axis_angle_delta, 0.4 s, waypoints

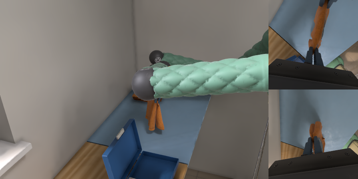R 754 -393 243, 13 6 -99, -90 -42 -14, 8. L 697 -268 242, 19 -8 -98, -90 -42 -14, 6. Base. Camera 388 1068 1008, 28 -85 -45, -96 -29 -5

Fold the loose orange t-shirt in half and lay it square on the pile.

right position: 0.0 0.0 0.0; gripper: 0.8
left position: 0.0 -0.1 0.0; gripper: 0.7
base: 3.6 0.2 -5.3
